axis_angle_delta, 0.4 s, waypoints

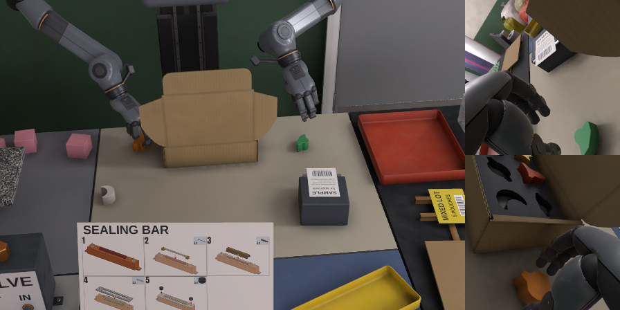R 497 -159 37, -1 0 -100, 74 67 -1, 50, tips 17 13 124, 27 80 125, 6 80 125, -13 40 67. L 548 307 125, -3 23 -97, -96 -27 -4, 37, tips 17 -20 124, 26 -73 125, 6 -73 124, -13 -40 67. Base. Camera 2174 4 1256, -79 5 -61, 8 100 -2

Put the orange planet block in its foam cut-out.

right position: 0.0 0.0 -0.6; rotation: -0.34 -0.94 -0.10 0.1; gripper: 4.1; thumb: 0.0 0.7 0.0; index: -0.1 -0.6 0.0; middle: 0.0 -0.6 0.0; ring: 0.0 0.0 -0.1
left position: 0.0 0.0 0.0; gripper: 3.7; thumb: 0.0 0.0 0.0; index: 0.0 0.0 0.0; middle: 0.0 0.0 0.0; ring: 0.0 0.0 0.0
base: 0.0 0.0 0.0
